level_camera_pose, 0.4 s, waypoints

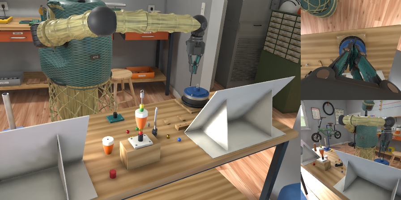R 242 430 1265, 1 100 0, 100 0 9, 3. Camera 613, 2 44 90, 100 -5 0
R561607566501600500600500509003

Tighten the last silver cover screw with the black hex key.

R559607566500600500587500450000
